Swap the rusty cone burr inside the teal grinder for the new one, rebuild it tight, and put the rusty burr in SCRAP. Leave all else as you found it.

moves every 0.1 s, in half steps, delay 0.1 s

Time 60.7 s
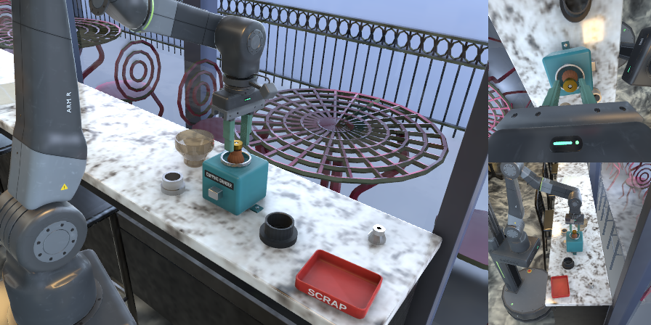C529 R502609461500600500422499437036e436509412

R498500499500544500500
hold
hold
R500500500500500500464
hold
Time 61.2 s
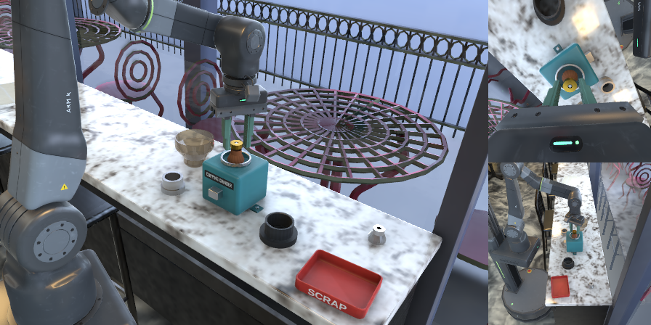C529 R502609461500600500407500463036e436509412

hold
R499498497
hold
hold
R501498498503474499500
R501498498503430499500
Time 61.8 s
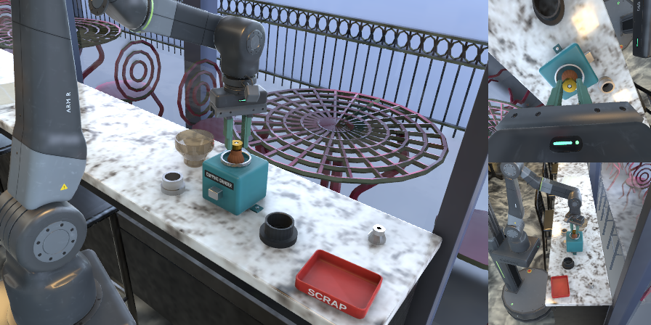C529 R502609461500600499408499462026e436509412

R501498498500398500500
R501498498500388500500
R501498498500386500500
R501498498500386500500
R501498498500386500500
